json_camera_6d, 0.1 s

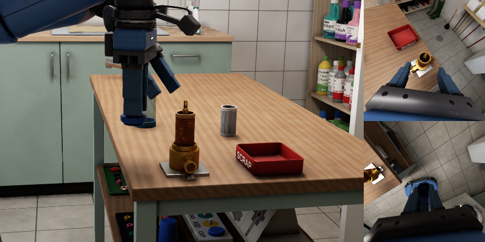R -74 -25 965, -2 97 24, -15 24 -96, 25. L -38 -67 1246, 54 83 -12, -49 20 -85, 68. Base. Camera 408, 3 -97 -24
{"right": {"position": [-0.074, -0.025, 0.965], "rotation": [0.988, 0.060, -0.141, -0.152, 0.238, -0.959], "gripper": 0.025}, "left": {"position": [-0.038, -0.067, 1.246], "rotation": [0.688, -0.516, -0.511, -0.486, 0.196, -0.852], "gripper": 0.068}, "base": [0.000, 0.000, 0.000]}

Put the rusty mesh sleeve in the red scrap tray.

{"right": {"position": [-0.074, -0.025, 0.965], "rotation": [0.988, 0.060, -0.141, -0.152, 0.238, -0.959], "gripper": 0.014}, "left": {"position": [-0.037, -0.065, 1.246], "rotation": [0.688, -0.516, -0.510, -0.486, 0.195, -0.852], "gripper": 0.068}, "base": [0.000, 0.000, 0.000]}
